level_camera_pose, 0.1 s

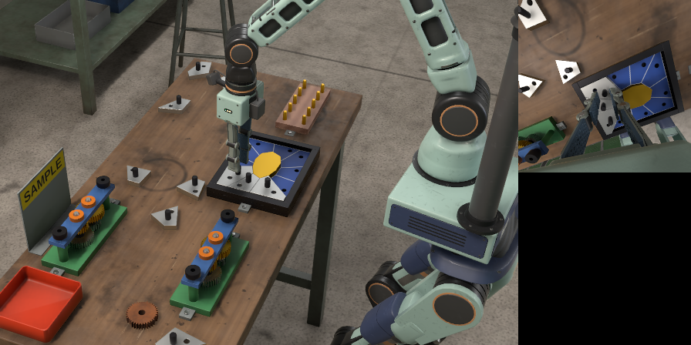R -9 1054 1394, -1 100 1, 49 -1 87, 25. Base. Camera 1126, 2 62 79, 100 -3 0
R498764599499600501549499587025 B500500500

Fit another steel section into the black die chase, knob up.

R497755596
